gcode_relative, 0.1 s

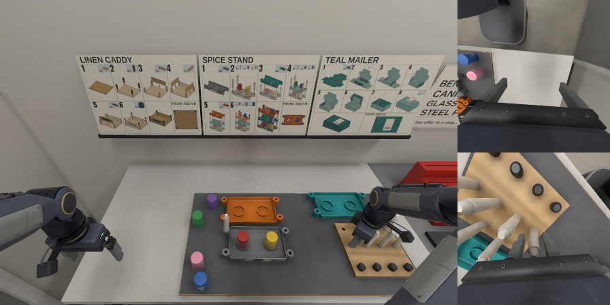R 415 -442 75, 0 0 -100, -71 71 0, 37. L 299 347 218, 0 0 -100, 0 100 0, 110. Base. Head 0 41. Camera 57 -1 787, 75 0 -66, 0 -100 0

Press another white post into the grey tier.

G4 P0
